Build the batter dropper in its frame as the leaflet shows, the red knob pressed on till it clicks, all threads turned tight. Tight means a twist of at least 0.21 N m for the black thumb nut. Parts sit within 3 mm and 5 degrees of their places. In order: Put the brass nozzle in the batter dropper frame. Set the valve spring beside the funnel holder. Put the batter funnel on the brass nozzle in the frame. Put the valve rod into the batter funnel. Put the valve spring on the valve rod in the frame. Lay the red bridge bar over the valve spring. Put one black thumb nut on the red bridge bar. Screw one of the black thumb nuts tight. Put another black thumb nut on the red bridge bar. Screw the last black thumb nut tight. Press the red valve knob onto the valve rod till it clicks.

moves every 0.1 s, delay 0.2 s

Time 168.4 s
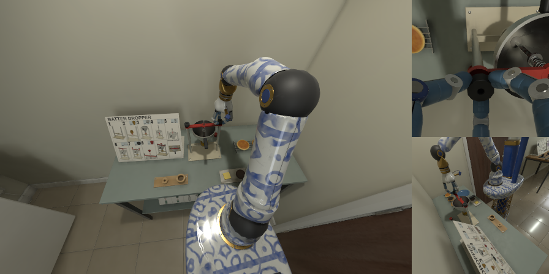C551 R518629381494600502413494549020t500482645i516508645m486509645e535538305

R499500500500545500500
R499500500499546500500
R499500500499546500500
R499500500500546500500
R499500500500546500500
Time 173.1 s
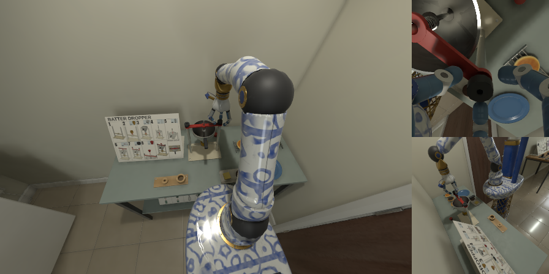C551 R518629381502600496591500542043t500471646i526515647m474515647e526539308

R500500500500445502500
R500500500500446502500
R500500500501445502500
R500500500501445502500
R501499500501444501500
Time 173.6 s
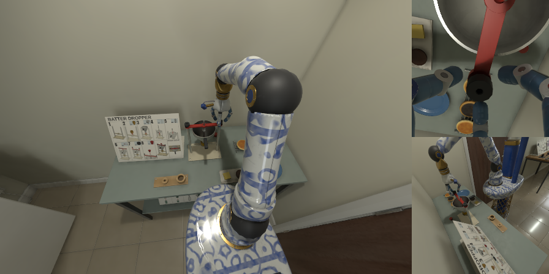C551 R517629381501600497511503599043t500471646i526515647m474515647e530539308

R501500500500444501500
R500500499500445501500
R500500500501446501500e511501501
R500499500501445501500
R500499500501445501500
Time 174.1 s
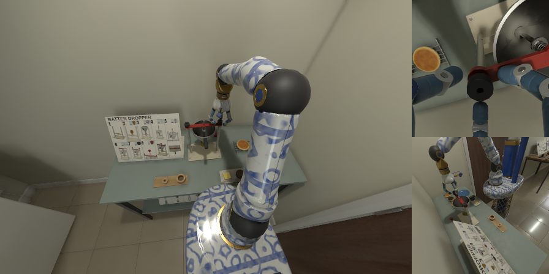C551 R518629381501600498420502560043t500471646i526515647m474515647e534539307

R500500500501445501500
R500500499501445500500
R500500500501445500500
R500500500501449501500
R500500500501457501500
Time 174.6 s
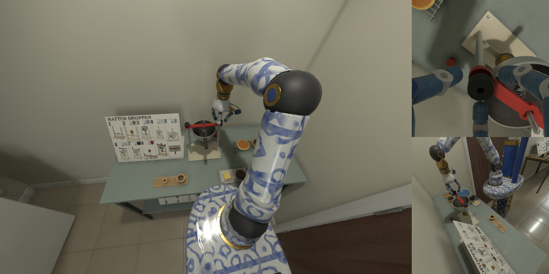C551 R518629381500600499407500463043t500471646i526515647m474515647e539540308

R500499500501471500500
R500499500501487500500
hold
R500500499500500500500
R500500500
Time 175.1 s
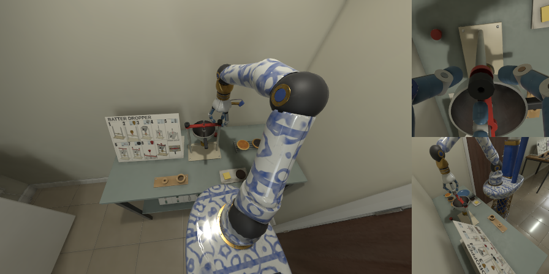C551 R518629381500600500449500414043t500471646i526515647m474515647e543541308

Rt500505500i495497500m505497500
R500500500500501500500t500511500i490494500m510494500
Rt500504500i497498499m503498499
R500500500500501500500t500509496i488493494m513492494
Rt500521490i474485484m527485484
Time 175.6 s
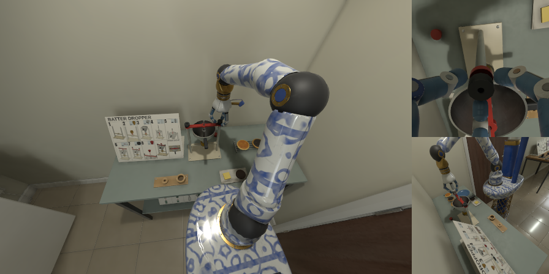C551 R517629381500600500449500414029t500478646i520511647m480512647e543541308

Rt500528484i466480475m534480475
R500499500500507500500t500522489i472483482m527485482
R501499500500519500500
R501499500500533500500i472484481
R500499500499545500500t500523488i469484479m528482480
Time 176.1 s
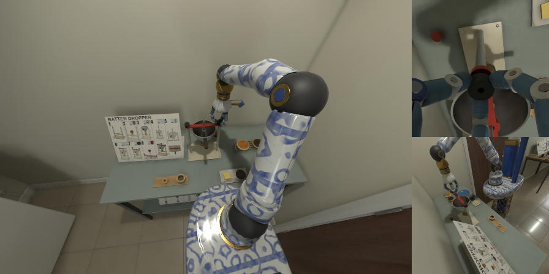C551 R518629381500600500442500419021t500481645i517509645m485509645e543541308

R500499499499553500500t500524486i467483476m529481477
R500499499499555500500t500527483i464482471m532479473
R500499499499555500500t500529481i462481468m534478470
R500499499499555500500e495499499
R500499499499555500500m534478470
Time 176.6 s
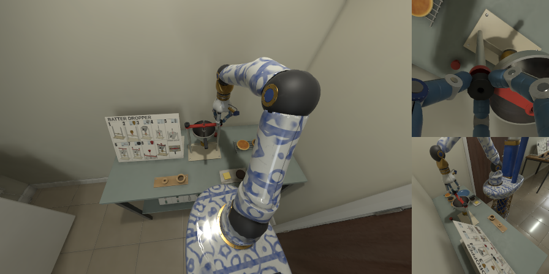C551 R518629381500600500400500494020t500482645i517508645m486510645e538539307

R500499499500555500500
R499499499500555500500
R499499499499556501500
R499499500499556501500
R499499500499555500500
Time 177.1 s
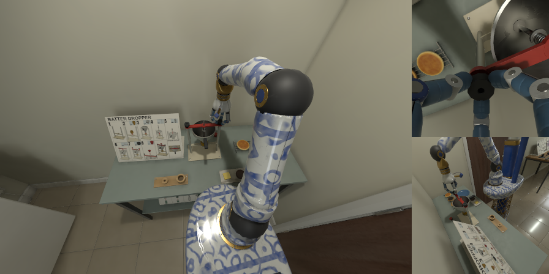C551 R518629381500600500444500583020t500482645i517509645m486510645e534538306

R499499500500555500500
R499499500500555500500
R499499500500555500500
R499499500499555501500
R499499500499555501500
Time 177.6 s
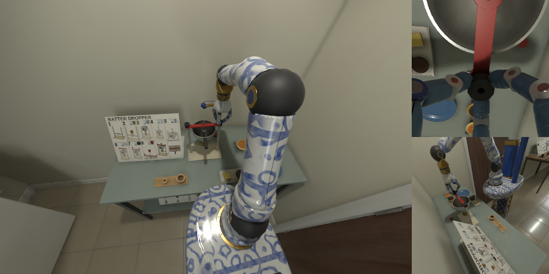C551 R518629381500600500543500590020t500482645i517509645m486510645e529538306

R499499501500555500500i461481468m534477470
R499499501500556500500
R500499500500555500500
R500499500499555500500e497500499
R500499500499555500500
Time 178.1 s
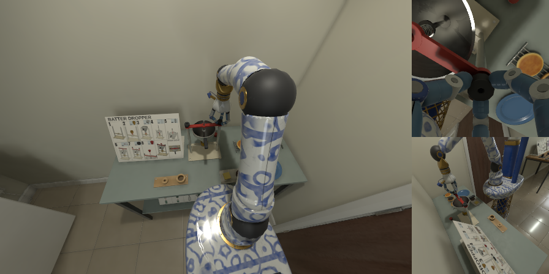C551 R518629381500600500600500510020t500482645i516509645m485509645e526538305

R500499500500556500500
R500499500500556500500
R500499500500550501500
R500499500500540500500
R500499500500527500500
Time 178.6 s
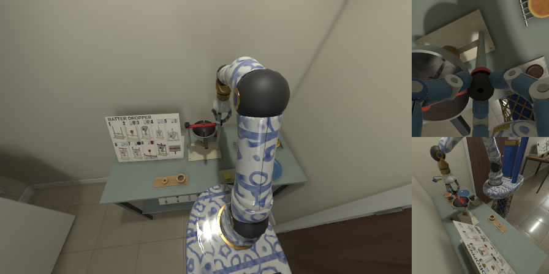C551 R518629381500600500560500420020t500482645i516509645m485509645e523538305

R500499500500513500500
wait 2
Rt500522487i469485478m527482479
Rt500508497i488494495m510493495
Rt500499500i500500501m500500501
Rt500499500i501501500m499500500
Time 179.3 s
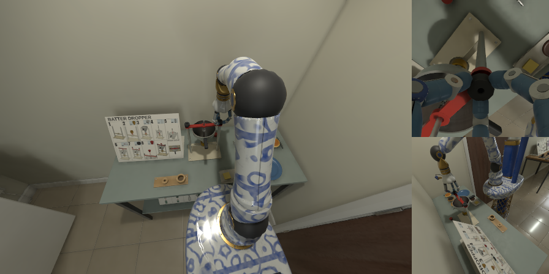C551 R518629381500600500530500405020t500482645i516509645m485509645e521538305

Rt500499499i501501499m499500499
Rt500499499i501501499m499501499
Rt500495500i504503500m494503500
Rt500492501i506504501m491505501
Rm493504501
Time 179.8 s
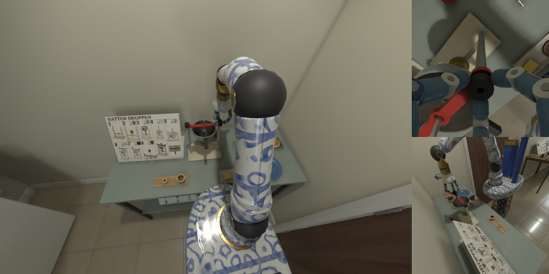C551 R518629381500600500530500405027t500478645i519511645m482511645e521538305

Rt500496501m496502501
R501500500500497500500
R501500500500484500500i501501500
R500500500500468500500i501501500
R500499500500456500500
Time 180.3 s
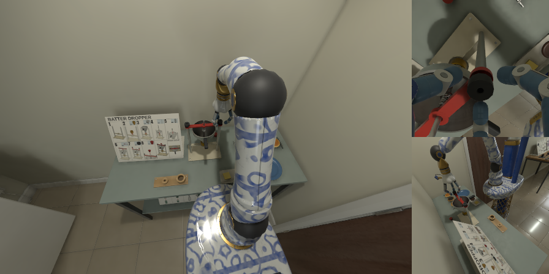C551 R518629381500600500535500406042t500471646i525514646m474515647e521538305

R500499500501448500500
R500500500501445500500
R500500500501445500500
R500500500500445500500
R500500500500445500500
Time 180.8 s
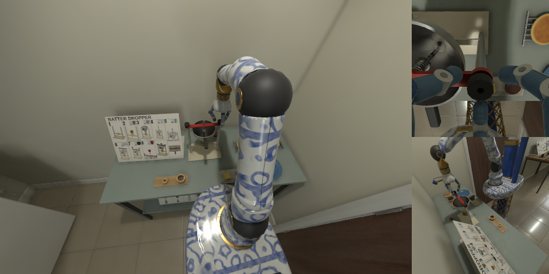C551 R518629381500600500595500468043t500470646i526515646m474515647e524538305

R500500500501446500500
R500500500501444500500
R500499500501444500500
R500500500500445500500e510501502
R500500500500446500500
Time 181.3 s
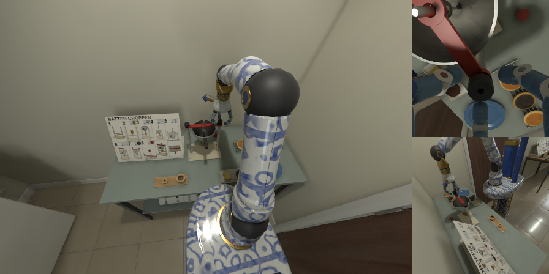C551 R518629381500600500576500566043t500470646i526515646m474515647e527538305

R501500500501445500500
R500500500501445500500
R500499500501445500500
R500500500501445500500
R500500500501445499500
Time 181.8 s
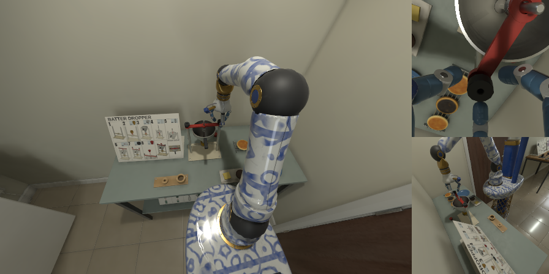C551 R518629381500600500483500599043t500470646i526515646m474515647e531538306

R500500500500446499500
R500500500500445500500
R500500500501445500500
R501500500501445500500
R500500500501445500500e512503503
